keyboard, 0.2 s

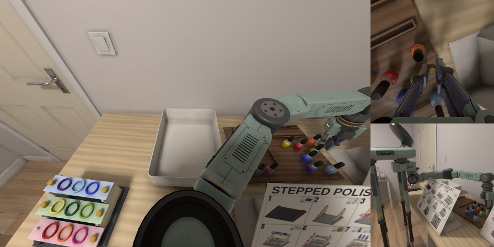R 640 478 319, 20 98 -2, 90 -19 -39, 13. Base. Camera 1348, 0 73 69, 100 0 0

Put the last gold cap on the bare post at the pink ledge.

> a11 r45 x13
